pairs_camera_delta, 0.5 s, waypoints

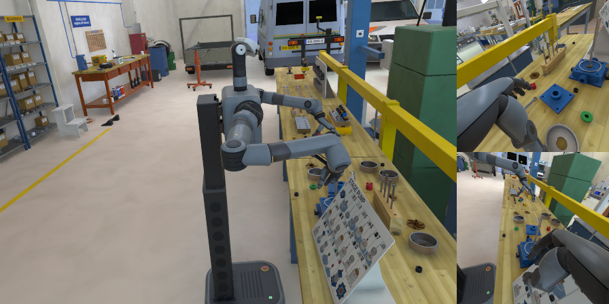R 373 124 1336, -26 76 60, 62 -34 71, 24, tips 17 27 124, 25 67 124, 6 67 125, -13 40 66. L 546 -61 1913, -15 98 15, -81 -21 54, 96, tips 17 23 117, 30 -117 117, 6 -118 118, -19 -117 115. Base. Camera 933, -7 -92 -38

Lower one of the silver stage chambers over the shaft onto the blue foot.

R: position x=+0 y=+1 z=+0 rotation rx=-0.1 ry=-0.2 rz=+0.2 grip=+1 thumb thumb_x=+0 thumb_y=+0 thumb_z=+0 index index_x=+0 index_y=+1 index_z=+0 middle middle_x=+0 middle_y=+1 middle_z=+0 ring ring_x=+0 ring_y=+0 ring_z=+0 | L: position x=-11 y=+133 z=+59 rotation rx=-5.7 ry=+13.6 rz=+8.9 thumb thumb_x=+0 thumb_y=+0 thumb_z=+0 index index_x=+0 index_y=+0 index_z=+0 middle middle_x=+0 middle_y=+0 middle_z=+0 ring ring_x=+0 ring_y=+0 ring_z=+0
